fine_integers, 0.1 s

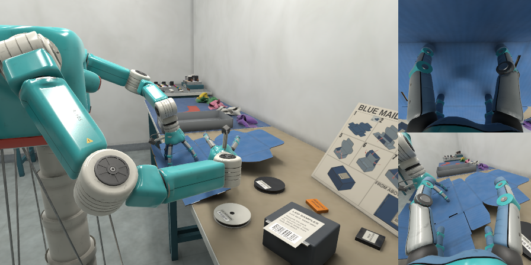R 504 -221 920, 36 92 -16, 56 -35 -75, 126, tips 0 -73 123, 73 0 123, 0 72 123, -72 0 123. L 440 8 821, 24 -2 -97, -62 77 -17, 126, tips 0 74 123, 73 0 123, 0 -73 123, -73 0 123. Base. Camera 155 -936 1229, 34 89 -29, 93 -36 0
50413,-22144,91986,-17768,-3014,-7808,12610,0,-7266,12317,7269,0,12328,0,7240,12327,-7240,0,12327,43998,824,82077,-9905,27411,-1543,12610,0,7361,12307,7325,0,12308,0,-7292,12308,-7330,0,12329,0,0,0

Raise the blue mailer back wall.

50714,-22173,91402,-17792,-2970,-7744,12610,0,-7253,12323,7268,0,12298,0,7235,12329,-7235,0,12329,44076,968,81108,-9839,27236,-1537,11800,0,6864,12408,6954,0,12456,0,-7295,12310,-7179,0,12353,2,-2,3
